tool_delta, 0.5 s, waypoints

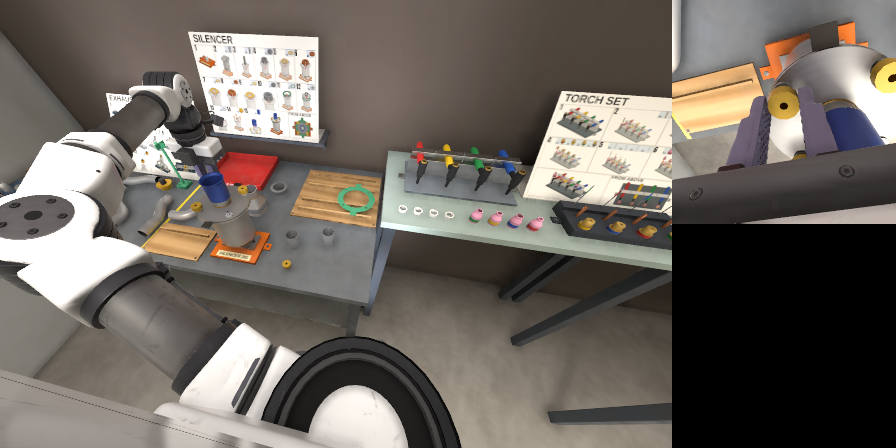R -337 393 503, -1 100 -1, 98 1 -21, 25. Base. Head 11 49. Camera 610, 0 75 66, 100 0 0

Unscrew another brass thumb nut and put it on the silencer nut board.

R491488436500500510475 B500500500 E500500
